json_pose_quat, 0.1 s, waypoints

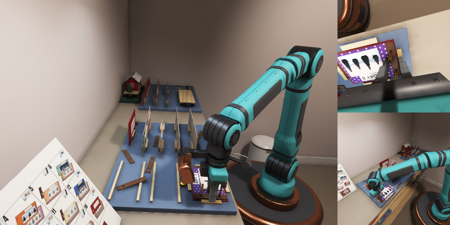R 458 -535 38, 0 0 -100, 100 -9 0, 28. Base. Camera 969 -741 532, -92 10 -38, 9 99 5
{"arm": {"position": [0.458, -0.535, 0.038], "rotation": [0.001, -0.738, -0.675, -0.001], "gripper": 0.028}, "base": [0.000, 0.000, 0.000]}

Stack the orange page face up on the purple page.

{"arm": {"position": [0.458, -0.535, 0.048], "rotation": [0.003, -0.736, -0.677, 0.002]}}
